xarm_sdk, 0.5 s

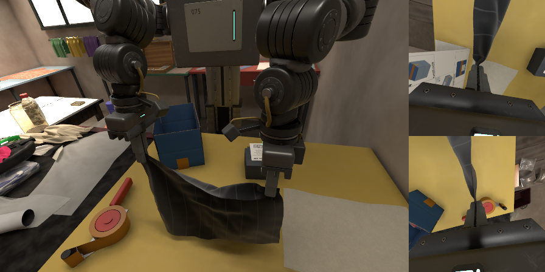R 644 -100 1088, 10 -2 -99, 99 -9 10, 2. L 669 194 1049, 10 -1 -99, -99 8 -10, 3. Base. Camera 957 141 1366, -81 -22 -54, -20 98 -8
right.set_servo_cartesian([644.2, -99.9, 1088.4, 174.0, 0.5, 84.8])
right.set_gripper_position(15)
left.set_servo_cartesian([668.9, 194.3, 1048.6, -174.0, 0.0, -94.6])
left.set_gripper_position(20)
base.move(0.0, 0.0, 0.0)

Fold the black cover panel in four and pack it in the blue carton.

right.set_servo_cartesian([644.2, -99.9, 1088.4, 174.0, 0.5, 84.9])
right.set_gripper_position(1)
left.set_servo_cartesian([668.8, 194.4, 1048.6, -174.0, 0.0, -94.5])
left.set_gripper_position(13)
